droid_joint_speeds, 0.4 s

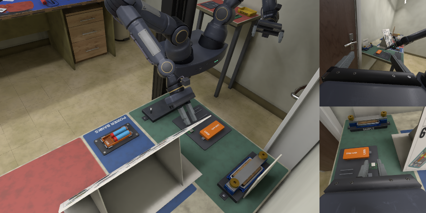R joints 100 40 68 119 52 -10 63, 445 -458 61, 77 -2 -64, -3 -100 0, 25. L joints 14 11 0 135 89 64 28, 392 79 246, 44 -89 -7, -90 -44 0, 110. Torso joints 501. Camera 782 -969 690, -51 51 -69, 65 76 7

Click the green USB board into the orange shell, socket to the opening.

[-0.04, 0.14, -0.01, -0.02, -0.08, -0.09, -0.02, 0.77, 0.00, 0.00, 0.00, 0.00, 0.00, 0.00, 0.00, 0.00, 0.000]
